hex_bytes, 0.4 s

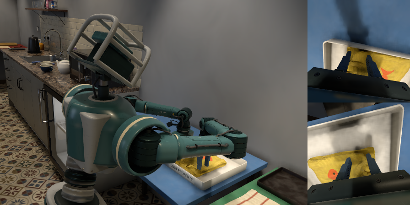R 265 660 1117, 0 100 0, -78 0 -63, 42. L 169 660 1226, -2 100 0, 81 2 59, 42. Base. Camera 1507, 2 31 95, 100 -5 0

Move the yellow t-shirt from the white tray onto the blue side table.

8048018D88008008009ED7F98008CE8008008009EB800800800
